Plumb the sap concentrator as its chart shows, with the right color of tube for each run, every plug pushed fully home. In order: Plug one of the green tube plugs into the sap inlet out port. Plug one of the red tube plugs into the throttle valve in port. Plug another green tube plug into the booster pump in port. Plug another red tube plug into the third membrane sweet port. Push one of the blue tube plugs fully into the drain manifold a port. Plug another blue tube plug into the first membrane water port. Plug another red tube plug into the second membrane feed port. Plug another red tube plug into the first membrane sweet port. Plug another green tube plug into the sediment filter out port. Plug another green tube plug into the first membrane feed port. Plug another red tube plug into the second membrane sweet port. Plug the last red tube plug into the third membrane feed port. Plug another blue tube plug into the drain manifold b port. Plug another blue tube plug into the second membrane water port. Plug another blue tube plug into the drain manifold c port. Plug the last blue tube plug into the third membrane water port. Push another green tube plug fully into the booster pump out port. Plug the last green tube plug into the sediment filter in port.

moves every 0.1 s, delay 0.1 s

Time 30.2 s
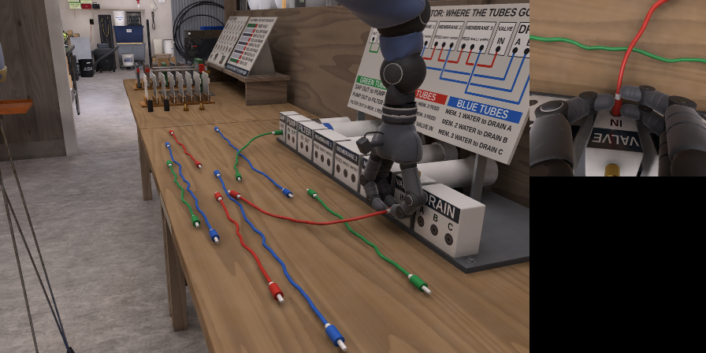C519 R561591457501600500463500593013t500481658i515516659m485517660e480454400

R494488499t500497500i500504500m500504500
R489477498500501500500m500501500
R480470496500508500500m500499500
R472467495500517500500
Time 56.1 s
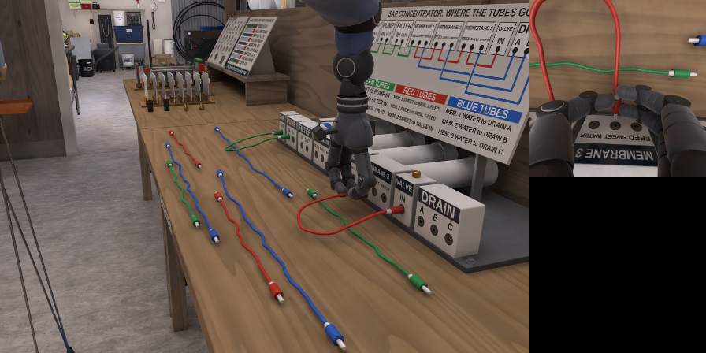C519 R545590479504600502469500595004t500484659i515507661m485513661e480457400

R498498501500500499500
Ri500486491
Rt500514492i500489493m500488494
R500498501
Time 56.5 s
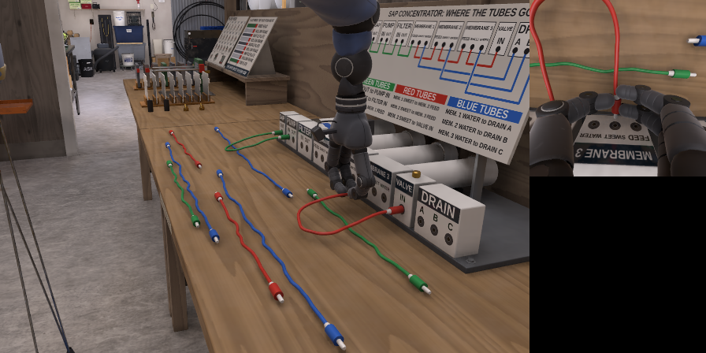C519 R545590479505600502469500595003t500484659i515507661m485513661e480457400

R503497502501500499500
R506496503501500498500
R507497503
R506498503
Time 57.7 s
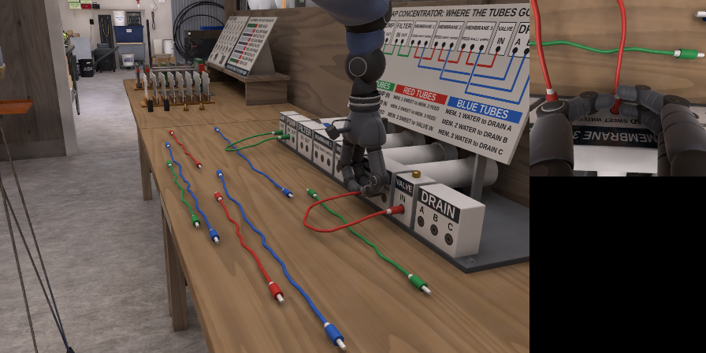C519 R553590481506600502469500595003t500484660i515507662m485513662e483457406

R504496502m500483490
R502497501
R499497500
R496497500
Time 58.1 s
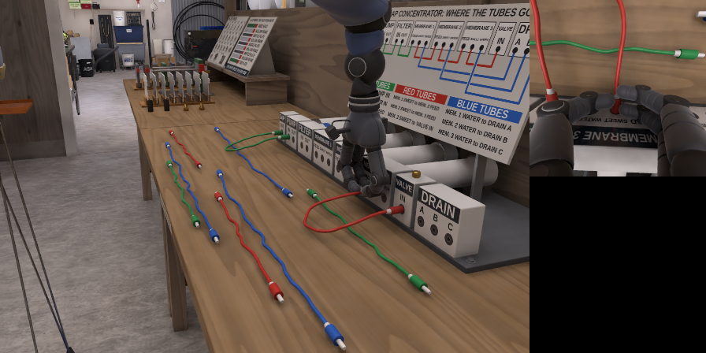C519 R553590481507600503469500595003t500484660i515507662m485513662e482457405

hold
Rt500518488i500485490m500484491
Ri500484490
Rt500519487i500484489m500483490
R498497500
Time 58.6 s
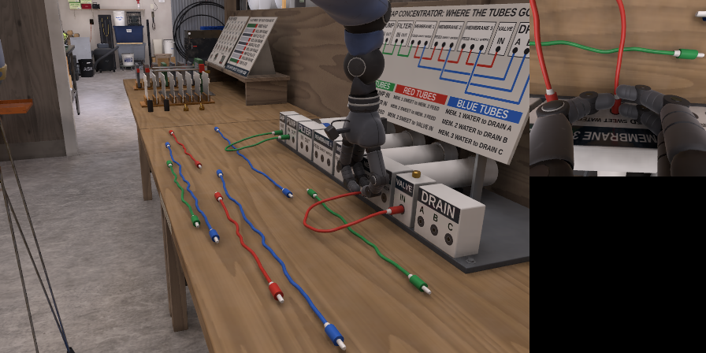C519 R553590482507600503469500595003t500484660i515507662m485513662e482457404

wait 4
R496497499t500515490i500489492m500487492
Rt500504495i500502496m500498496
R497498499500501500500t500495499i500512499m500507498
Rt500492500i500512498m500509498
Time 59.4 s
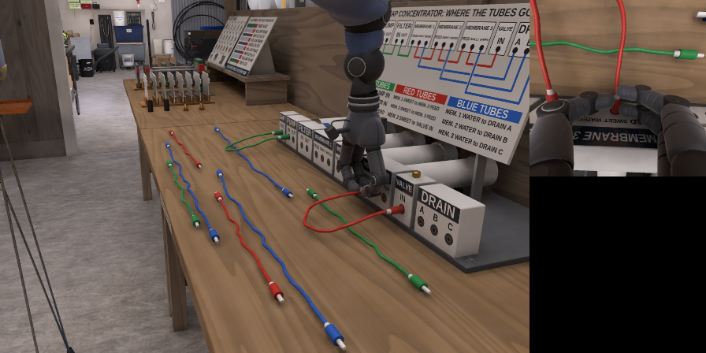C519 R553590481507600503469500595005t500484659i515510661m485513661e482457404

R496495500t500491501i500512499m500509500
R494488499t500496500i500506500m500505501
R489479497500502501500m500501500
R481471495499509503500
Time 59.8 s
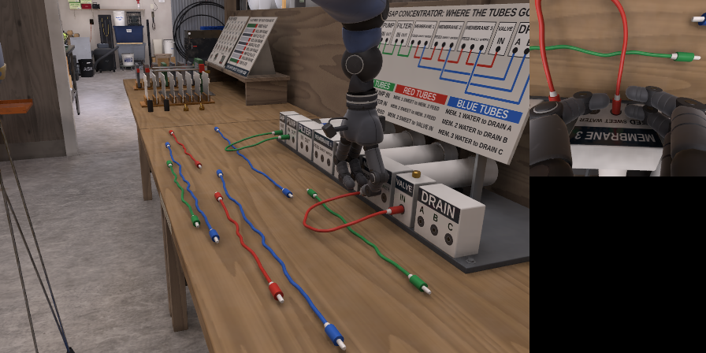C519 R551586481507600503470500595023t500476659i515522660m485522660e480456401

R473469494499517504500t500501500
R469475501499525505500
R467487509499531505500e501498500
R469499520499534503500e505502508
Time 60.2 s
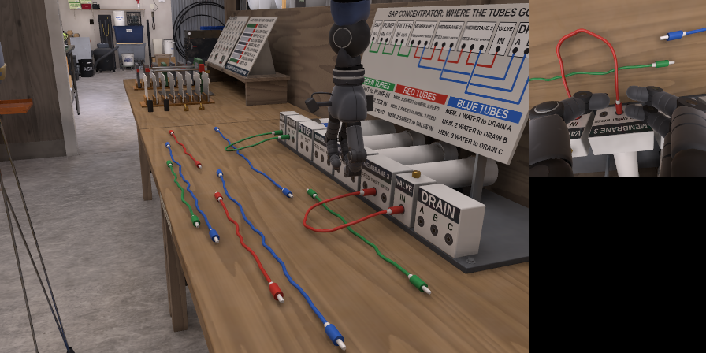C519 R539575480502600501500499600022t500477659i515522660m485522660e478453396

R470507526500534501500e506507509
R471510526500534501500e507509511
R471509525500534501500e506510511
R472509525500533500500e505509510
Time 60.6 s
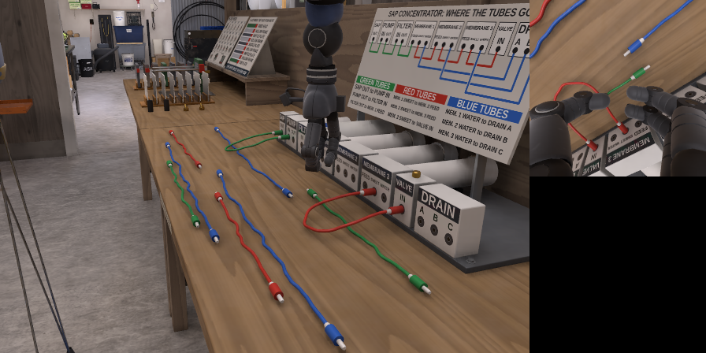C519 R527579491500600500550500586022t500477659i515522660m485522660e480456401

R474508524501530500500e505508510
R480505518501522501500
R487503511500514501500
R493501505500507500500
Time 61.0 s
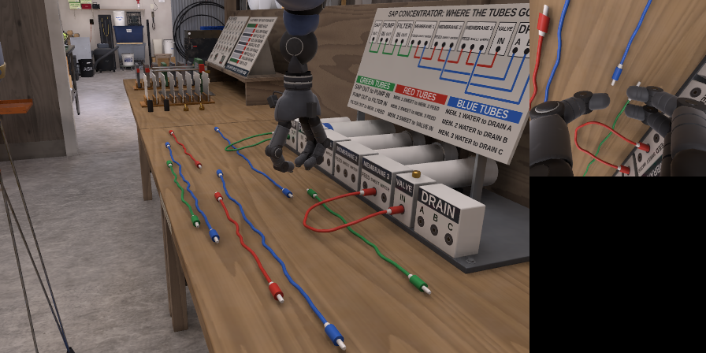C519 R517582499500600500580500560022t500477659i515522660m485522660e482459405

R497499502
hold
hold
R497504503500499500500
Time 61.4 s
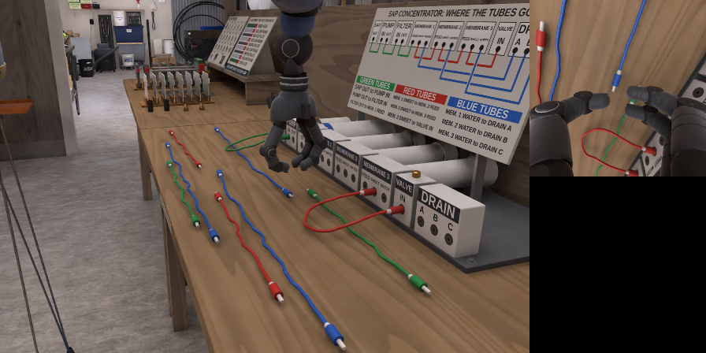C519 R516583500500600500582500557022t500477659i515522660m485522660e482459405

R495512506500497500500
R493520510500495500500
R492525511500495500500
R493525509500496500500e505511512
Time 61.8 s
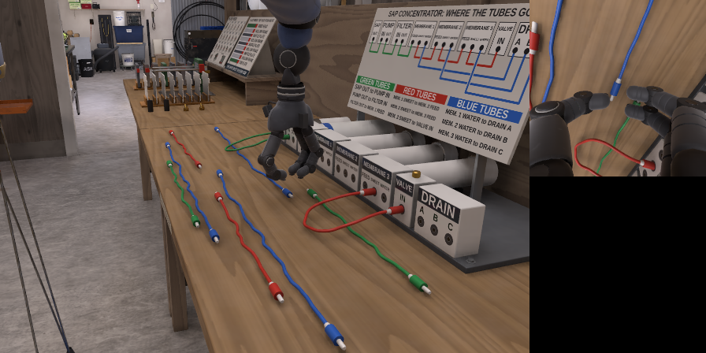C519 R514592504500600500578501562022t500477659i515522660m485522660e484463410

R495521505e503507507
R497514502501499500500
R498508501
hold
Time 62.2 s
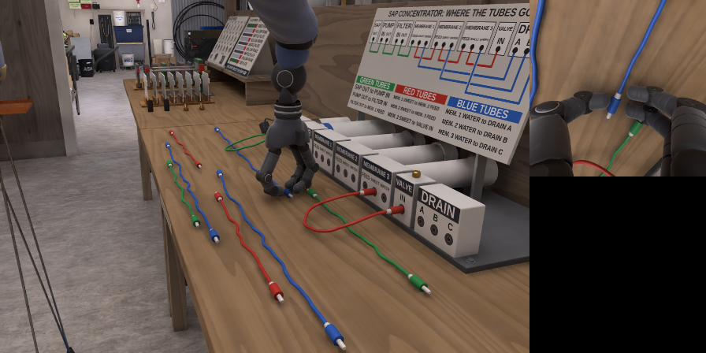C519 R513599505499600500577501564022t500477659i515522660m485522660e485466412

R498499501500500499500
hold
R499499500
hold
R499498500
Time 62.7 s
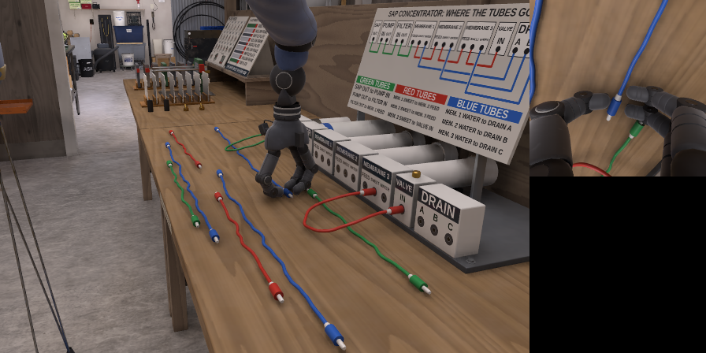C519 R513599505500600500577500564022t500477659i515522660m485522660e485466412

R499497500
hold
R499497501
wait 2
Rt500504500i500496500m500496501
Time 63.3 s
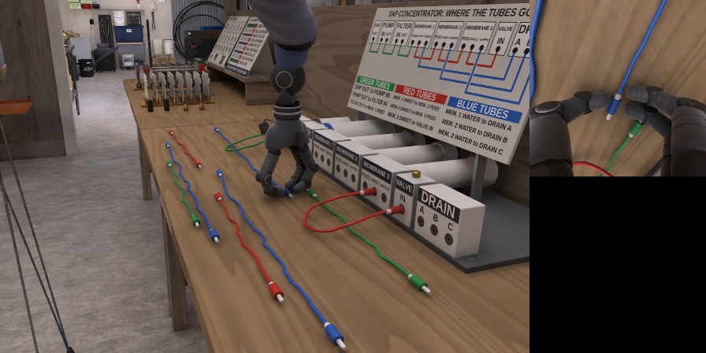C519 R513599505500600500577500564022t500477659i515522660m485522660e485465412

Rt500505500i500495500
Ri500495500m500495500
Rt500503500i500495500m500495500
Rt500503500i500495500m500495500
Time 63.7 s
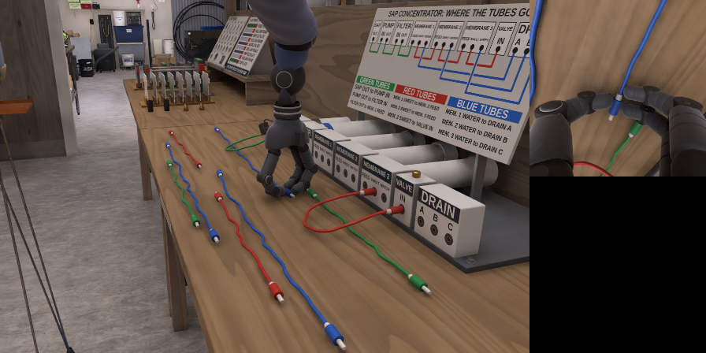C519 R513599505500600500577500564012t500482659i515516660m485516660e485465412

Rt500503500i500495500m500495500
Rt500499500i500495500m500498500
Ri500494499m500500499
Ri500494499
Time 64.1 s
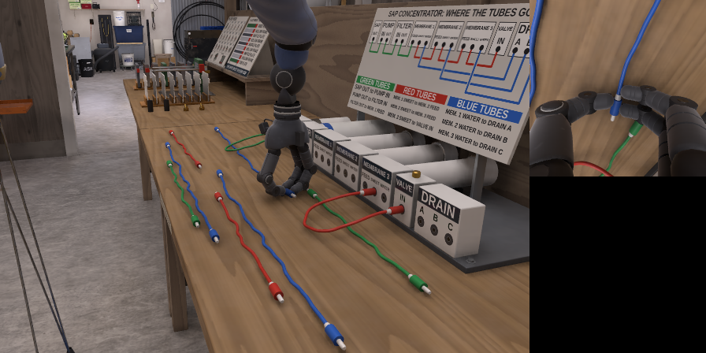C519 R513599505500600500577500564009t500481659i515512661m485514660e485465412

Ri500494499
Ri500494499
Ri500494499
Rt500502499i500499499
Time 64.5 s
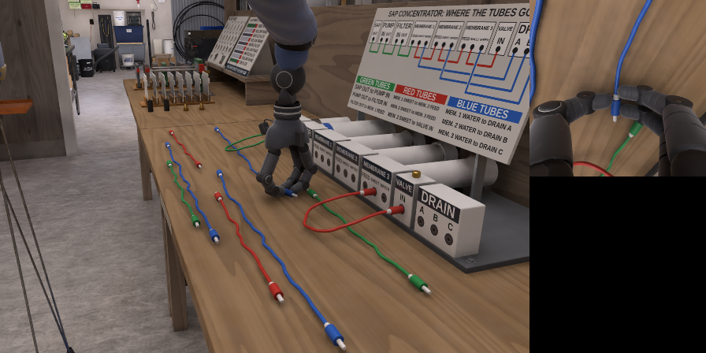C519 R513599505500600500577500564008t500480659i515508661m485514660e485465412

Rt500509496i500494496m500495498
Rt500515492i500490493m500490495
Rt500518489i500485491m500487493
R498497500m500487493
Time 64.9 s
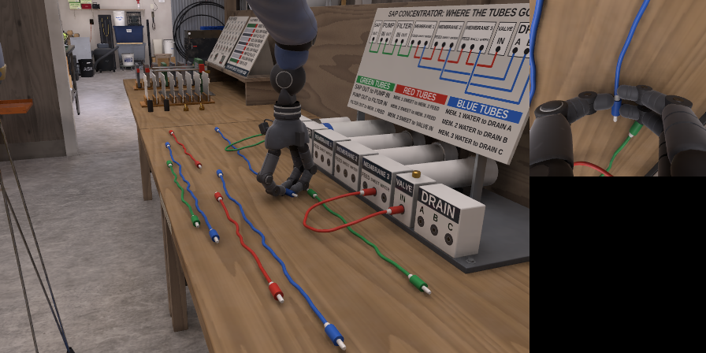C519 R513599505500600500577500564004t500484658i515508661m485513659e485465412

R498489500
R499481500t500516491
R499479500m500487493
R498482500i500485491
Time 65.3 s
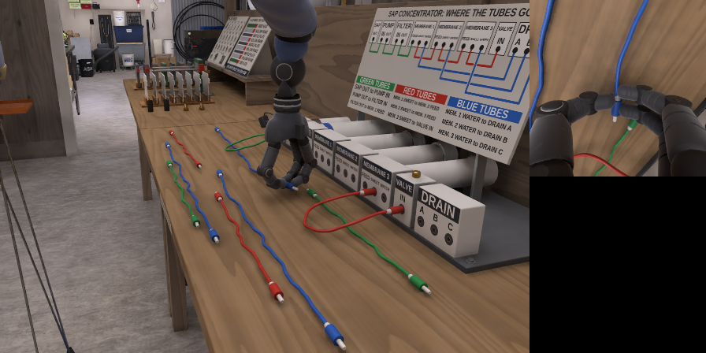C519 R513593505500600500577500564003t500485658i515508661m485513659e485463410

R499488500
R499495500
hold
hold
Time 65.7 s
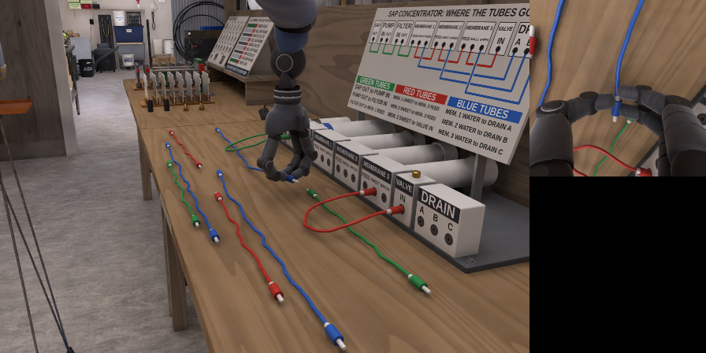C519 R513591505500600500577500564003t500485658i515508661m485513659e485463410

hold
hold
R502492493500497500500
R508485484500494500500
R515480473500490500500e490489479
